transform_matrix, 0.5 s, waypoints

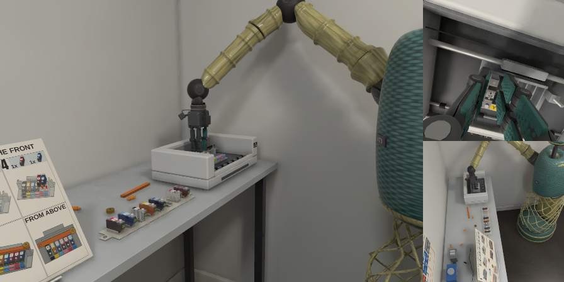R 742 -432 115, 1 0 -100, -44 -90 0, 21. Base. Camera 574 926 409, 8 -98 -20, -100 -8 -2
matrix: 0.896 -0.444 0.005 0.742 -0.444 -0.896 0.003 -0.432 0.004 -0.005 -1.000 0.115; gripper: 0.021
base: 0.000 0.000 0.000

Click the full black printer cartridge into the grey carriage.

matrix: 0.892 -0.452 0.004 0.742 -0.452 -0.892 0.002 -0.432 0.002 -0.004 -1.000 0.115; gripper: 0.000
base: 0.000 0.000 0.001
